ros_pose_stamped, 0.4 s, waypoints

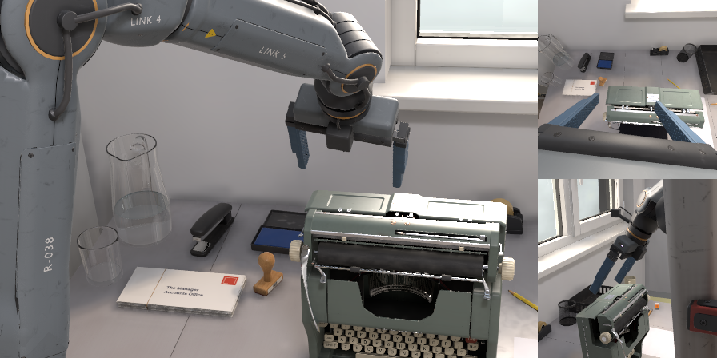R 285 549 1125, -6 52 -85, 99 -9 -12, 128. Camera 459 -562 1764, -22 84 -50, 97 22 -7
pose: {position: {x: 0.2846, y: 0.5490, z: 1.1248}, orientation: {x: -0.720, y: -0.639, z: -0.157, w: 0.220}}
gripper: {position: 0.1280}

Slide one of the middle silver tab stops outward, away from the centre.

pose: {position: {x: 0.2887, y: 0.5480, z: 1.1039}, orientation: {x: -0.699, y: -0.658, z: -0.164, w: 0.227}}
